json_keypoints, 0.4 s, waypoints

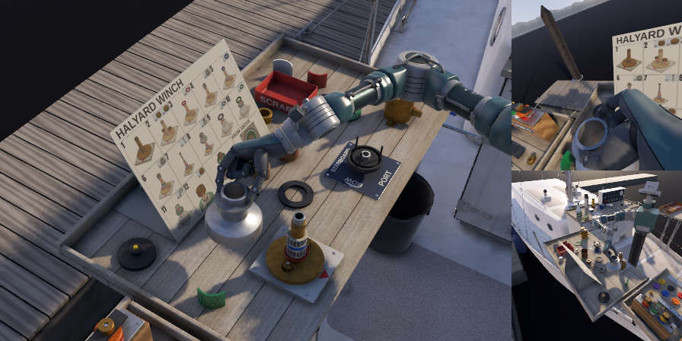R 664 -95 204, 30 76 -58, 93 -36 1, 31, tips 15 15 124, 17 77 125, 7 45 63, -10 43 56, -22 42 51. Base. Camera 584 729 1094, 3 -70 -71, -100 -6 1
{"arm": {"points": [628.6, -186.3, 273.4, 640.6, -86.1, 203.7, 688.0, -104.4, 204.1], "thumb": [15.1, 14.9, 124.4], "index": [17.0, 76.8, 125.5], "middle": [6.5, 44.7, 62.7], "ring": [-10.2, 42.6, 55.8], "little": [-21.8, 41.6, 51.1]}, "base": [0.0, 0.0, 0.000]}

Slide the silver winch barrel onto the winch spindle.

{"arm": {"points": [581.5, -194.0, 343.4, 587.1, -94.8, 273.8, 621.8, -102.9, 274.0], "thumb": [19.4, 47.2, 116.3], "index": [19.4, 45.3, 116.3], "middle": [6.6, 44.5, 63.2], "ring": [-10.4, 42.7, 55.6], "little": [-20.8, 39.9, 52.6]}, "base": [0.6, 0.6, 0.001]}
